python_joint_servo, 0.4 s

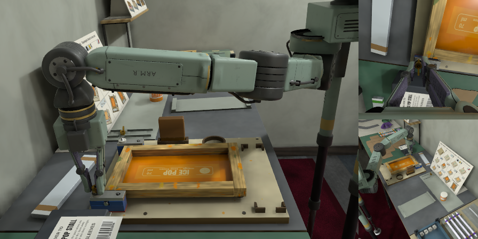R joints -62 103 89 50 81 99 91, 765 390 87, 0 0 -100, -99 -16 0, 14. Torso joints 586. Base. Camera 529 888 454, 9 -90 -42, -100 -7 -7
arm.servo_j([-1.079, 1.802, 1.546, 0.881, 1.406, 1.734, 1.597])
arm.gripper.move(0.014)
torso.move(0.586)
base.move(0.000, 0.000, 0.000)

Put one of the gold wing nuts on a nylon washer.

arm.servo_j([-1.082, 1.800, 1.547, 0.886, 1.406, 1.732, 1.598])
arm.gripper.move(0.038)
